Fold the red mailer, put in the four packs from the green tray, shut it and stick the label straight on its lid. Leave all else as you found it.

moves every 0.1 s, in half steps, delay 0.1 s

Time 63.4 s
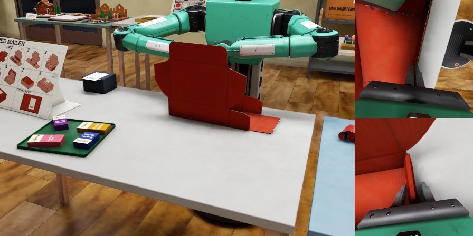C523 R499636603480589459411501545041e437583683 L545635610498600500545500589003e635568585

R489494504500500502491
R489494504
R487494503500502502491
hold
R487496501501502504490
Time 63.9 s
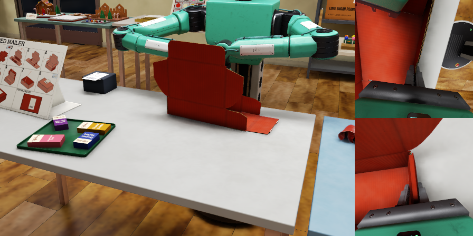C523 R499635604482589458410502544022e436583684 L544634610497600501546501589003e635568585

R490496500
R495496497501502504490
R496496497499502504490
R498496498499502506491
R498496498499500506492
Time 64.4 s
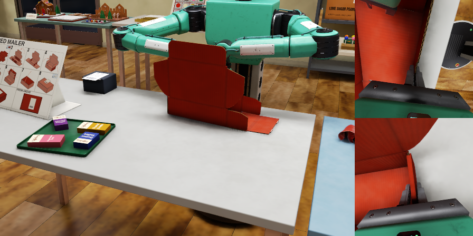C523 R499635604482589459411503545017e437583684 L544634610497600500545501589003e635568585

R498496500501500504492
R498496502501500504492
hold
R498498502499500504512
R496500501500504508500
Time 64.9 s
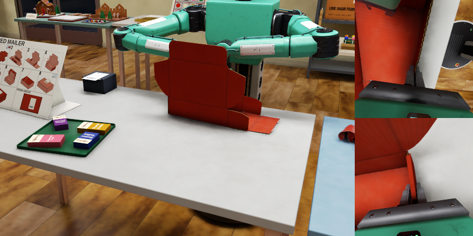C523 R499635603481589459411502545018e437583683 L545634610497600500545501589003e635568585

R498500502503508513504
R500500500509512518500e525490460
R502502502510512520469
R502500502507508514500
R499498504
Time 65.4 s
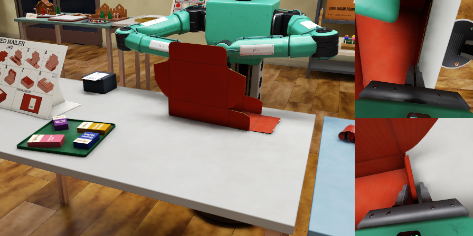C523 R499636603467588466415488551023e442581676 L545635610499600500545501589003e635568585

hold
R497502504500500500500
R498500502499498496500
R495500503496496491500
R495500503494496489500
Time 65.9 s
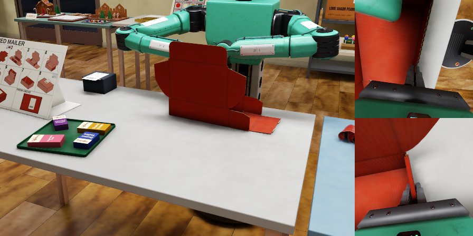C523 R499635603473589463413494548012e439582681 L545635610498600500545501589003e635568585

R495500503496496491500
R498500502499498496500
R500496500500500500500
hold
hold
